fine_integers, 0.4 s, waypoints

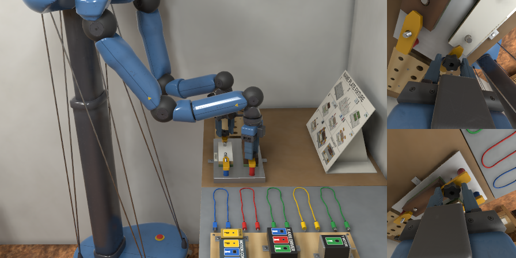R 578 -93 95, 0 0 -100, -21 -98 0, 45. L 436 81 82, 1 0 -100, -75 -66 0, 45. Base. Camera 830 -1653 964, -26 86 -44, 96 28 -3
57757,-9321,9486,31207,-3355,49,4483,43634,8119,8247,-28584,13008,-134,4487,0,0,0

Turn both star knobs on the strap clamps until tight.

57752,-9329,9464,29873,9692,57,4483,43668,8076,8173,-31413,474,-208,4487,-2,19,3
